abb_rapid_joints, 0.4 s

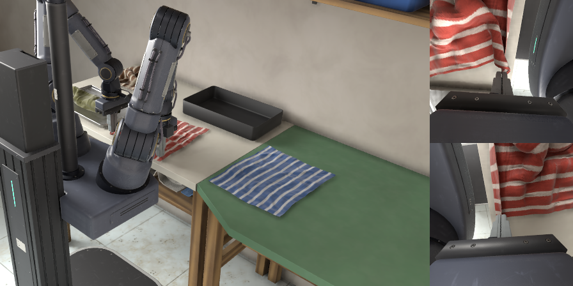R joints -39 18 -12 141 -26 34 -38, 253 -114 29, 0 0 -100, 100 -1 0, 0. L joints 3 19 32 141 -44 42 -24, 253 128 30, 0 1 -100, -100 0 0, 1. Torso joints 417. Base. Camera -837 -1174 919, 69 53 -49, 63 -77 7
T_ROB_R: MoveAbsJ [-39.2,18.5,-11.7,140.6,-26.1,33.8,-38.5], vmax, fine, tool0;
T_ROB_R: g_MoveTo 0.5;
T_ROB_L: MoveAbsJ [2.7,18.6,31.5,141.5,-43.7,41.9,-23.5], vmax, fine, tool0;
T_ROB_L: g_MoveTo 1.1;
Set_torso [416.8];
Set_base [0.0,0.0,0.0];

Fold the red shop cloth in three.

T_ROB_R: MoveAbsJ [-39.0,18.5,-11.5,140.4,-26.1,34.0,-39.1], vmax, fine, tool0;
T_ROB_R: g_MoveTo 21.5;
T_ROB_L: MoveAbsJ [3.0,18.6,31.5,141.4,-43.7,41.3,-23.9], vmax, fine, tool0;
T_ROB_L: g_MoveTo 21.1;
